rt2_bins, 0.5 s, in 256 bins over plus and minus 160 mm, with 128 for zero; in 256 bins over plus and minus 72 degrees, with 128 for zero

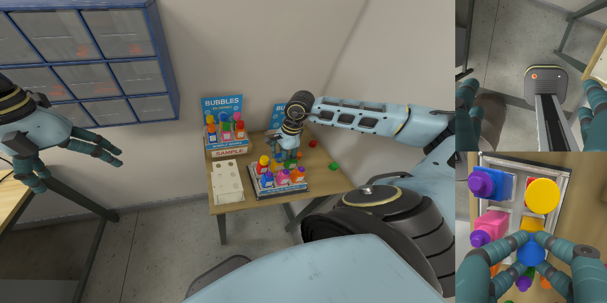R 359 -388 118, -1 -2 -100, 99 -12 -1, 3, tips 19 -9 130, 19 10 130, -19 11 130, -19 -11 130. L 422 153 316, 0 0 -100, 0 -100 0, 112, tips 19 66 131, 19 -66 131, -19 -66 131, -19 66 131. Base. Camera 122 -36 577, 58 -30 -76, -46 -89 0

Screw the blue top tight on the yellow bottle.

0 128 128 128 128 126 43 255 128 129 128 128 127 127 128 127 127 128 129 127 128 128 128 128 128 128 0 128 128 128 128 128 128 128 128 128 128 128 128 128 128 128
